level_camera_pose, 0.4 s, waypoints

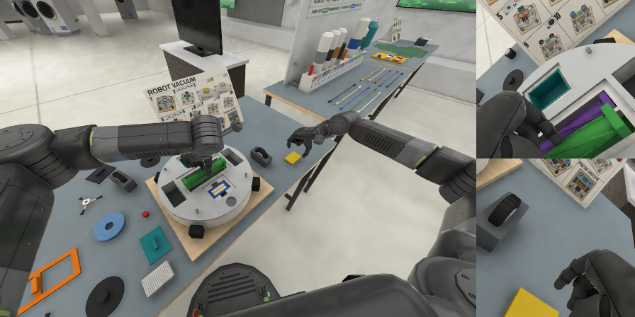R 260 495 490, 0 100 0, -66 0 75, 40, tips 15 9 125, 15 85 126, 6 44 74, -10 40 66, -21 39 59. L -111 435 335, 7 99 -11, 65 -13 -75, 11, tips 15 -27 124, 15 -63 126, 7 -45 63, -10 -42 56, -22 -41 51. Base. Head -11 46. Camera 1377, 1 75 66, 100 -1 0
R565624372500600500434500575040t500500500i500500500m500500500r500500500l500500500 L472609334507599489565487425011t500500500i500500500m500500500r500500500l500500500 B500500500 E500500

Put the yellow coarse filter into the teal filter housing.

R564630373 L472613334506599488567487427000t502482494i503517494
